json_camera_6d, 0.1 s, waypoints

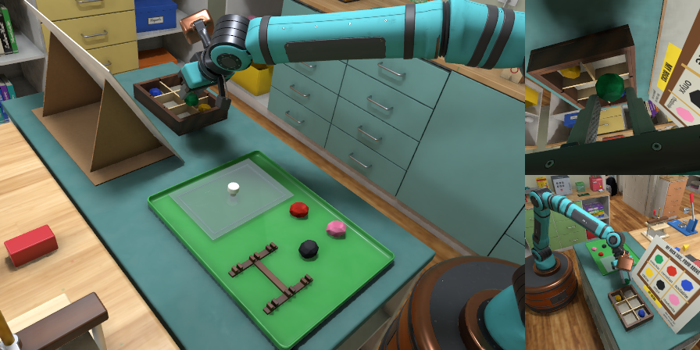R -169 -196 982, -51 25 82, -74 35 -57, 32. Base. Camera 600, 12 -76 -63
{"arm": {"position": [-0.169, -0.196, 0.982], "rotation": [0.434, 0.901, -0.006, -0.743, 0.354, -0.568], "gripper": 0.032}, "base": [0.000, 0.000, 0.000]}

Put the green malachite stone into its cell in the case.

{"arm": {"position": [-0.196, -0.193, 1.022], "rotation": [0.465, 0.885, -0.031, -0.732, 0.365, -0.576], "gripper": 0.023}, "base": [0.000, 0.000, 0.000]}
